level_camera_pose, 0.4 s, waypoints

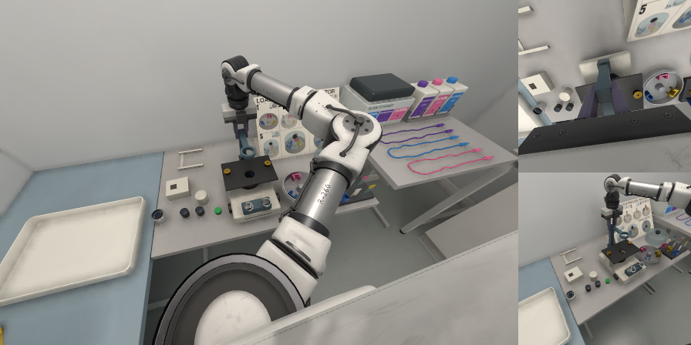R -66 433 546, 0 100 0, 97 0 26, 24. Base. Head -17 50. Camera 1449, 0 77 64, 100 0 0
R483608386500600500597500526024 B500500500 E500500

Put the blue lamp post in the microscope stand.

R483611386500600500597500526001 E501500
